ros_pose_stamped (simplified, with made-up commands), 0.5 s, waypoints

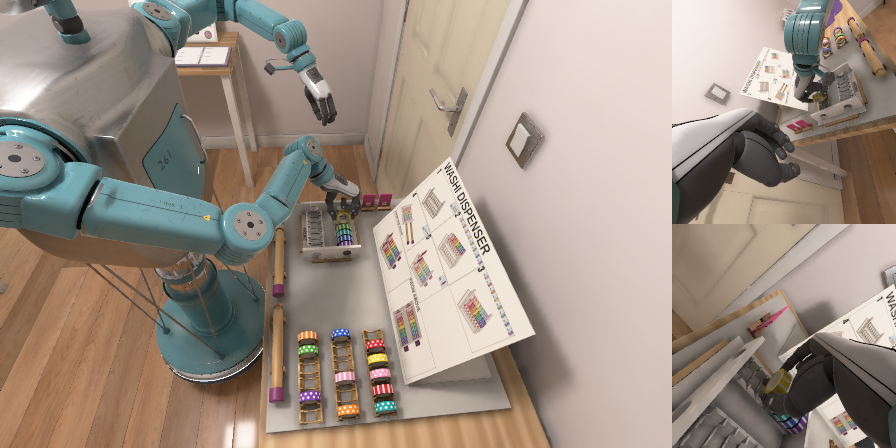R 501 48 70, 3 -26 -96, 99 11 0, 22, tips 15 21 124, 16 71 125, 7 45 62. L 430 293 215, 17 3 -99, -66 75 -9, 16, tips 16 -31 124, 24 -62 125, 6 -62 125. Base. Camera 470 -543 760, 1 63 -78, 100 2 4
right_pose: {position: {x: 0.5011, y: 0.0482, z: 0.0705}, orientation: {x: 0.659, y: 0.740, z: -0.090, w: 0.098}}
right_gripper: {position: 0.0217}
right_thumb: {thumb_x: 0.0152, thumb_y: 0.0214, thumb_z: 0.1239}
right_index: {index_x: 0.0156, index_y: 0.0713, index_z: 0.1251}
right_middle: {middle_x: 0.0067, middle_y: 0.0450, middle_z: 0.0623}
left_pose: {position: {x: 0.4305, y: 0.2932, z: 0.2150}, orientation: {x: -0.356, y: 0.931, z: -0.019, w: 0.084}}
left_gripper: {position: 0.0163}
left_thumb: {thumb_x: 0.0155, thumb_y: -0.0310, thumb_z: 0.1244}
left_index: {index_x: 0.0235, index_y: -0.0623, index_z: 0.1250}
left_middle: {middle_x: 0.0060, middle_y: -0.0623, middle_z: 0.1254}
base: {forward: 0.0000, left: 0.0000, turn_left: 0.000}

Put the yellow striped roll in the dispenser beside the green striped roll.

right_pose: {position: {x: 0.5016, y: 0.0419, z: 0.0579}, orientation: {x: 0.659, y: 0.741, z: -0.088, w: 0.096}}
right_gripper: {position: 0.0062}
right_thumb: {thumb_x: 0.0163, thumb_y: 0.0336, thumb_z: 0.1212}
right_index: {index_x: 0.0170, index_y: 0.0588, index_z: 0.1222}
right_middle: {middle_x: 0.0067, middle_y: 0.0450, middle_z: 0.0622}
left_pose: {position: {x: 0.4304, y: 0.2936, z: 0.2151}, orientation: {x: -0.356, y: 0.931, z: -0.019, w: 0.084}}
left_thumb: {thumb_x: 0.0154, thumb_y: -0.0313, thumb_z: 0.1244}
left_index: {index_x: 0.0240, index_y: -0.0627, index_z: 0.1248}
left_middle: {middle_x: 0.0060, middle_y: -0.0625, middle_z: 0.1255}
base: {forward: 0.0001, left: 0.0000, turn_left: 0.000}
